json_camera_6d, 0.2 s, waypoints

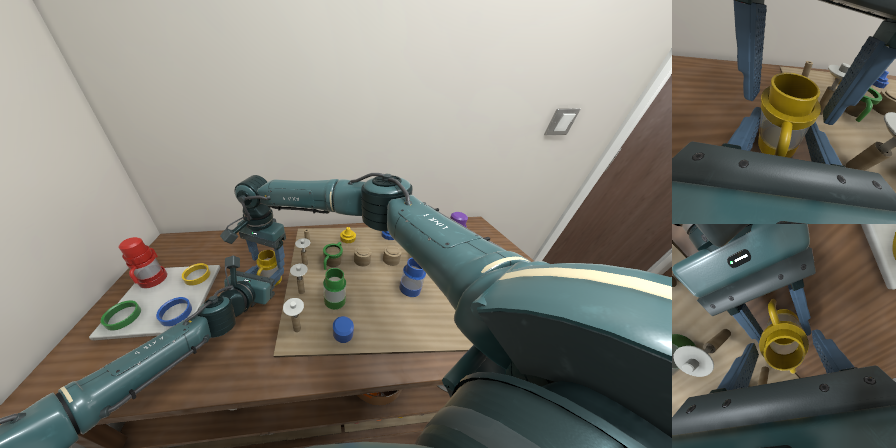R -191 99 627, -1 83 56, -93 -22 31, 74. L -192 132 648, 23 -26 94, 97 15 -20, 57. Base. Head -35 34. Camera 1335, 0 -83 -56
{"right": {"position": [-0.191, 0.099, 0.627], "rotation": [-0.378, 0.516, -0.769, -0.926, -0.219, 0.308], "gripper": 0.074}, "left": {"position": [-0.192, 0.132, 0.648], "rotation": [0.089, -0.953, -0.290, 0.969, 0.150, -0.197], "gripper": 0.057}, "base": [0.000, 0.000, 0.000], "head": [-0.607, 0.592]}

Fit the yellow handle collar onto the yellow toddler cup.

{"right": {"position": [-0.191, 0.097, 0.626], "rotation": [-0.378, 0.515, -0.770, -0.926, -0.221, 0.306], "gripper": 0.077}, "left": {"position": [-0.192, 0.132, 0.647], "rotation": [0.089, -0.953, -0.290, 0.969, 0.150, -0.197], "gripper": 0.048}, "base": [0.000, 0.000, 0.000], "head": [-0.606, 0.592]}
